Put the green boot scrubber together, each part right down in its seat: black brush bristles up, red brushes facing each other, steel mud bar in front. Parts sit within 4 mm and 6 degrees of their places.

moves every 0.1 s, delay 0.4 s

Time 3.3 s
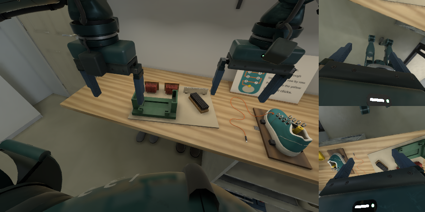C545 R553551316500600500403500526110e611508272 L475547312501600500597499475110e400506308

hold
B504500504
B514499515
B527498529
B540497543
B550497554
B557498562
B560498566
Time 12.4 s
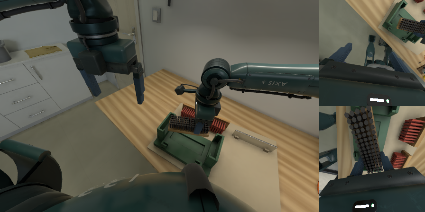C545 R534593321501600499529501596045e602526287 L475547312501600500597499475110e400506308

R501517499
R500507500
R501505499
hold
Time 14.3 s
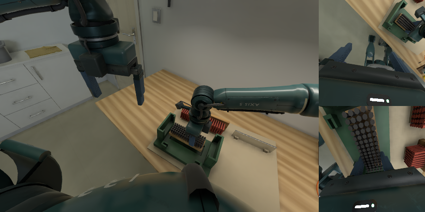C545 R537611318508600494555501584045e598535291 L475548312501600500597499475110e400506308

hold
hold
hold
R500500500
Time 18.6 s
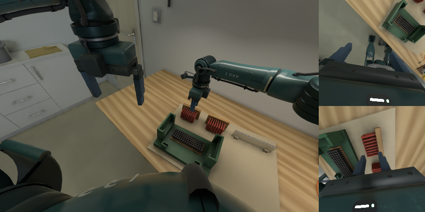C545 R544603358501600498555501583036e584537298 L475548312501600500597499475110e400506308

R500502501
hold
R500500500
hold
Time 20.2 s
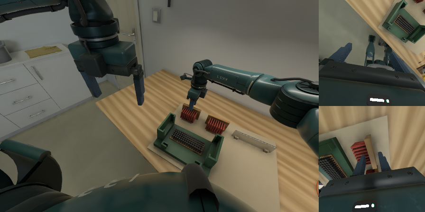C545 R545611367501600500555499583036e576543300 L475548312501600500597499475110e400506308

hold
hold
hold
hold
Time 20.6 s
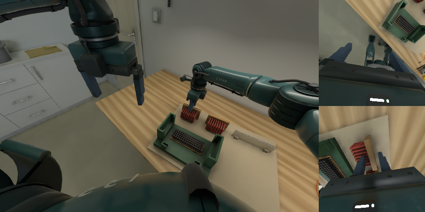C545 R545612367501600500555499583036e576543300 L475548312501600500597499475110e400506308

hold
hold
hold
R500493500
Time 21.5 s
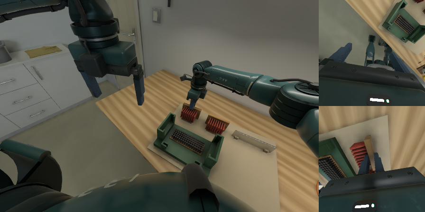C545 R545611367501600500555499583015e576543300 L475548312501600500597499475110e400506308

R480467482499466500500
R476475480499466500500
R473482477499466500500e499486498
R471486475500466500500
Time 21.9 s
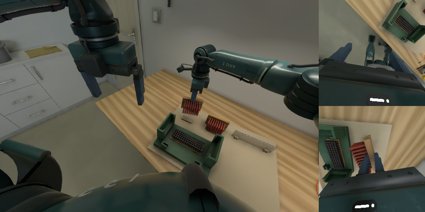C545 R542594364501600501522499598015e579535299 L475548312501600500597499475110e400506308

R469491474500466500500
R468494473499467500500
R467495472499468500500
R467496472500471500500
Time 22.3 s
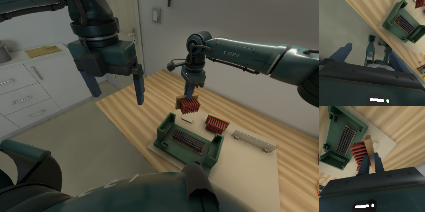C545 R531583355501600501470500595015e580527298 L475547312501600500597499475110e400506308

R472501476500478500500
R481506483500486500500
R490509492499493501500
R497510498
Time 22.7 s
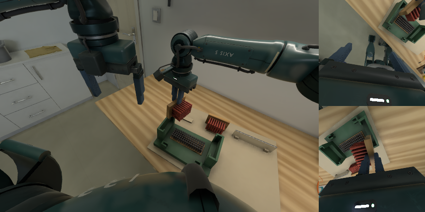C545 R519580344501600501432500574015e578525299 L475547312501600500597499475110e400506308

R500507500500500500500
hold
hold
hold
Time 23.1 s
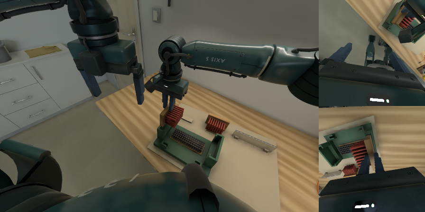C545 R509583337500600500417500555015e574525300 L475547312501600500597499475110e400506308

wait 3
R501502500
R501504500501500501500
R500505500
R500506500
R500507500
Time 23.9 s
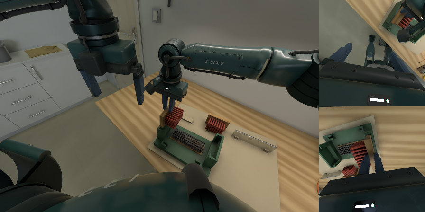C545 R509584337500600501417500555015e574526300 L475547312501600500597499475110e400506308

R500507500
R500504500
hold
hold
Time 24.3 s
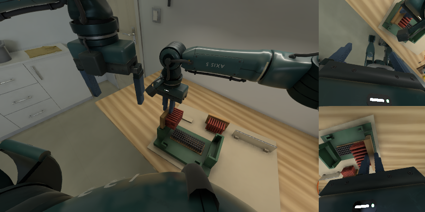C545 R510586337499600502417498555015e575528300 L475547312501600500597499475110e400506308

R500506500
R500512500
R500518500
R500521500
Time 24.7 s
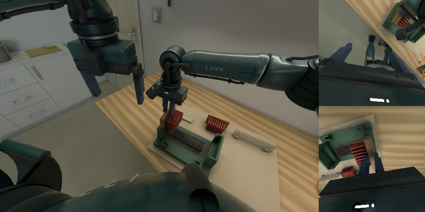C545 R510588337499600502417498555015e575529300 L475547312501600500597499475110e400506308

R500518500
R500512500
R500507500
R500505500
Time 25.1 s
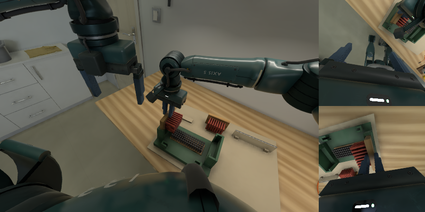C545 R510593337499600501417499555015e575531300 L475547312501600500597499475110e400506308

hold
hold
R500501500500500500517
hold
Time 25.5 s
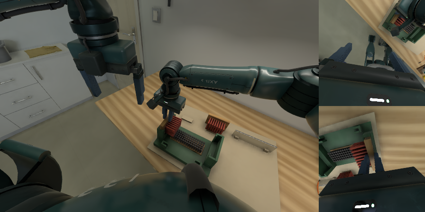C545 R510599337499600502417498555015e575534300 L475547312501600500597499475110e400506308

hold
hold
hold
hold
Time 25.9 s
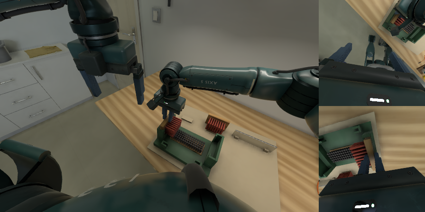C545 R510600337499600501417498555021e575535301 L475547312501600500597499475110e400506308

R500493500
R502487500500501500504
R513486502500507500500
R526490504500515500500
R538494507500523500500
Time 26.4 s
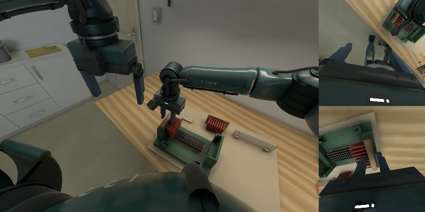C545 R510600337499600501417498555032e575535301 L475547312501600500597499475110e400506308

R546498508500529500500
R549502509499534500500
R548504509499536500500
R546505508499536500500e527498485
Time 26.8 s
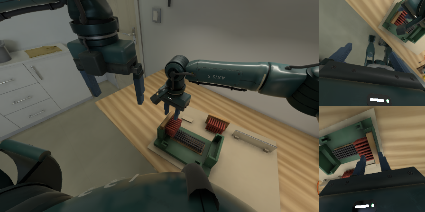C545 R515595338499600502423498564036e580532299 L475547312501600500597499475110e400506308

R546505508500537500500
R546505508500537500500
R547507508499536500500
R548508508499534500500
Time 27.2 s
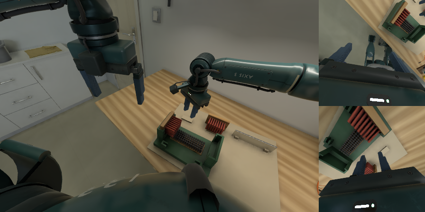C545 R536595341500600501463499593036e593532293 L475547312501600500597499475110e400506308

R545510508500530500500
R538512507500524500500
R529513505500517500500
R516512502500509499500
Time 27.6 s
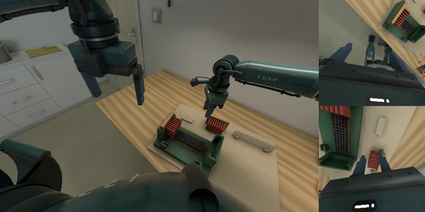C545 R554597344500600501511499599036e603533287 L475548312501600500597499475110e400506308

R505510501500503499500
R500506501
R500502500500500500500
hold
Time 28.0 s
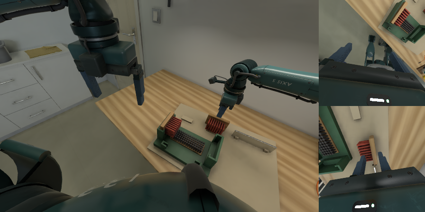C545 R573603347500600500553500585036e609535283 L475548312501600500597499475110e400506308

hold
hold
hold
hold
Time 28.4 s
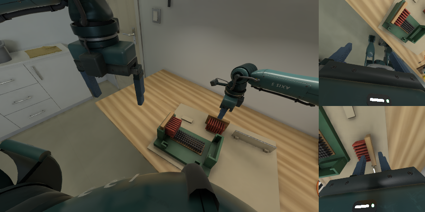C545 R574606348500600500555500583036e609537283 L475548312501600500597499475110e400506308

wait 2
R499505500
R499510500
R499513500
R500513500
R500510500
R500506500
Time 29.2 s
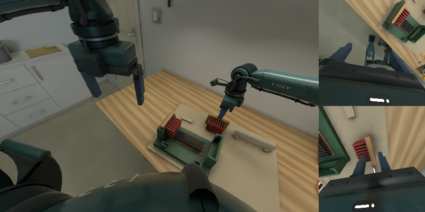C545 R574606348500600500555500583036e609537283 L475548312501600500597499475110e400506308

hold
R500501500
R500500500500500500464
hold
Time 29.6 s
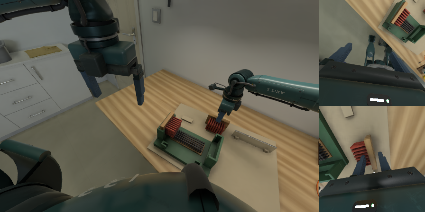C545 R574611348500600500555500583036e608540283 L475548312501600500597499475110e400506308

hold
hold
hold
hold
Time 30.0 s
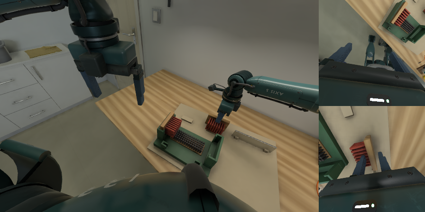C545 R574612348500600500555500583035e608540283 L475548312501600500597499475110e400506308

hold
hold
R500493500500501500500
R500484500500503500500
